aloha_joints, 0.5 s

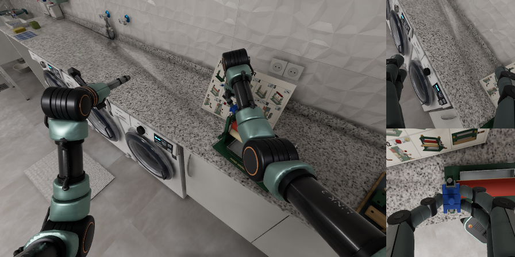R joints 57 -12 52 -20 -99 142, 700 -175 246, 18 -20 -96, -74 -68 0, 19, tips 0 -17 145, 12 19 146, -12 19 146. L joints 22 11 122 4 -83 126, 633 288 384, 87 7 -49, 29 -87 40, 126, tips 0 75 145, 12 -74 147, -12 -74 147. Torso joints 898. Base. Head 0 49. Camera 133 1 757, 66 0 -75, 0 -100 0
[0.377, 0.186, 2.134, 0.073, -1.448, 2.192, 1.00, 0.000, 0.075, 0.145, 0.012, -0.074, 0.147, -0.012, -0.074, 0.147, 0.986, -0.202, 0.909, -0.344, -1.736, 2.474, 0.15, 0.000, -0.017, 0.145, 0.012, 0.019, 0.146, -0.012, 0.019, 0.146, 0.898, 0.000, 0.000, 0.000, 0.001, 0.850]

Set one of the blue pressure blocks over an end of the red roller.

[0.377, 0.186, 2.134, 0.073, -1.448, 2.192, 1.00, 0.000, 0.075, 0.145, 0.012, -0.074, 0.147, -0.012, -0.074, 0.147, 0.975, -0.200, 0.895, -0.342, -1.709, 2.480, 0.03, 0.000, 0.002, 0.136, 0.012, 0.003, 0.140, -0.012, 0.003, 0.141, 0.898, 0.000, 0.000, 0.000, -0.002, 0.850]
